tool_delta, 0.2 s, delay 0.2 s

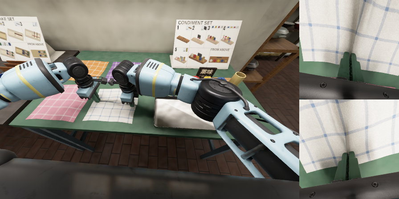R -95 444 315, 0 100 0, 12 0 99, 2. L -294 444 344, 0 100 0, -12 0 -99, 2. Base. Head 4 52. Camera 458, 0 79 61, 100 0 0

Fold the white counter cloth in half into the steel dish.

R499500472500500500501 L499500472500500500501 B500500500
